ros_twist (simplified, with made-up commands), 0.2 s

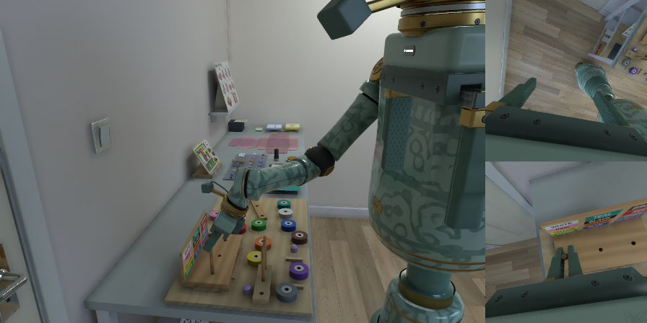R 553 -53 123, 52 -7 -85, -14 -99 0, 9. L 292 450 500, 0 0 -100, 0 -100 0, 110. Base. Camera 441 725 611, 2 -95 -31, -100 -1 -3

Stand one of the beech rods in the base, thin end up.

right_twist: {linear: {x: 0.001, y: -0.001, z: -0.031}, angular: {x: 0.00, y: 0.00, z: 0.00}}
right_gripper: {position: 0.000}
left_twist: {linear: {x: 0.000, y: 0.000, z: 0.000}, angular: {x: 0.00, y: 0.00, z: 0.00}}
left_gripper: {position: 0.110}
cmd_vel: {linear: {x: 0.000, y: 0.000}, angular: {z: 0.00}}
